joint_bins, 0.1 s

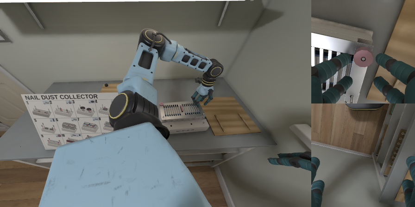R joints 108 22 -87 99 108 -97 -12, 411 -22 275, 0 0 -100, 0 100 0, 112, tips 19 -66 131, 19 66 131, -19 66 131, -19 -66 131. L joints -53 113 36 95 108 -68 -162, 465 396 102, 0 -9 -100, 100 0 0, 32, tips 19 24 131, 19 -24 131, -19 -23 131, -19 23 131. Torso joints 700. Base. Head 72 49. Camera 78 76 577, 20 63 -75, 95 -30 0

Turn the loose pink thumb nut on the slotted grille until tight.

128 128 128 128 128 128 128 255 128 128 128 128 128 128 128 128 128 128 128 128 130 129 125 128 128 132 169 72 128 128 128 128 128 128 128 128 128 128 128 128 128 128 128 128 128 128
